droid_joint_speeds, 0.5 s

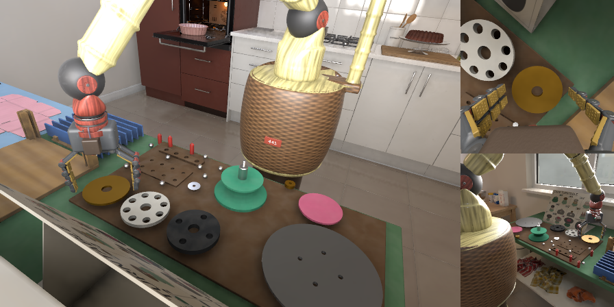R joints 26 46 26 69 1 39 -66, 647 -302 31, 0 0 -100, 63 -78 0, 132. Torso joints 251. Camera 998 178 483, -78 -33 -53, -43 90 7

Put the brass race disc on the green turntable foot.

[0.00, 0.00, 0.00, 0.00, 0.00, 0.00, 0.00, 0.24, 0.000]
